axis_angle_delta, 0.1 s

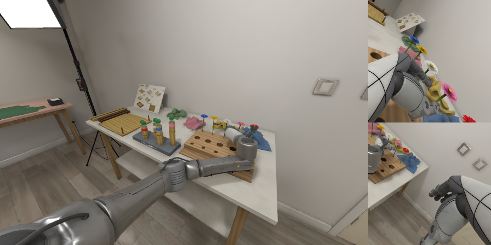R 413 -382 371, 0 0 -100, 100 0 0, 104, tips 9 -10 133, 25 112 135, 7 113 135, -11 113 131. L 862 -40 150, 91 -33 -24, -35 -94 -2, 21, tips 14 -25 134, 17 -77 136, 7 -48 81, -11 -43 71. Base. Head 21 27. Camera 140 30 522, 83 32 -45, 36 -93 0

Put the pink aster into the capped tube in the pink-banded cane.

right position: 0.0 0.0 0.0; rotation: -0.25 -0.97 0.06 0.1
left position: 0.4 -0.1 0.0; rotation: 0.83 0.44 -0.33 0.1; gripper: 1.7; thumb: 0.1 -0.4 0.0; index: 0.0 0.4 0.0; middle: 0.0 0.0 0.0; ring: 0.0 0.0 0.0
base: 0.0 0.0 0.0
